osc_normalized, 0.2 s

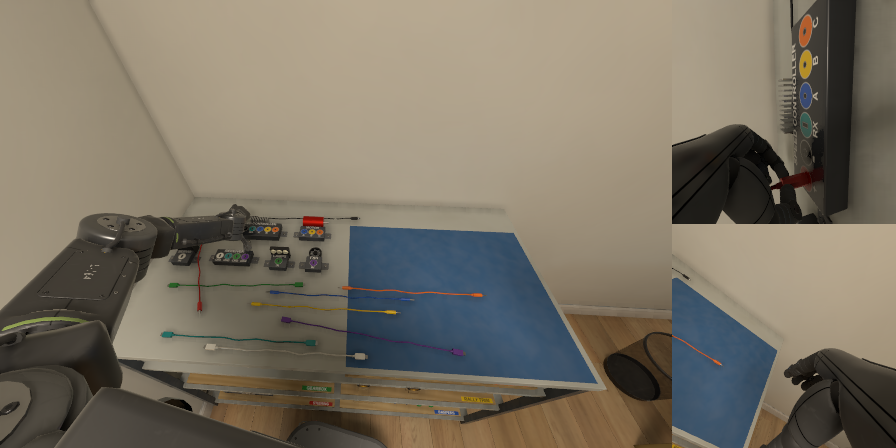R 343 -419 365, 0 0 -100, 100 1 0, 81, tips 13 -10 103, 18 89 104, 3 90 105, -11 90 102, -24 88 86. L 624 498 41, 12 69 -71, -99 17 0, 1, tips 14 -28 90, 16 -47 92, 6 -37 57, -8 -34 52, -18 -33 46. Base. Head 14 47. Camera 130 18 674, 66 16 -73, 23 -97 0

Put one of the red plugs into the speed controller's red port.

[0.000, -0.002, -0.001, 0.000, 0.000, 0.000, -1.00, 0.000, 0.000, 0.000, 0.000, 0.000, 0.000, 0.000, 0.000, 0.000, 0.000, 0.000, 0.000, 0.000, 0.000, 0.000, -0.005, -0.004, -0.019, 0.032, -0.025, 0.001, 1.00, 0.004, -0.019, -0.012, 0.004, 0.012, -0.017, 0.000, 0.000, -0.010, 0.001, 0.001, -0.007, -0.001, 0.000, -0.006, 0.000, 0.000, 0.000, 0.000, 0.000]
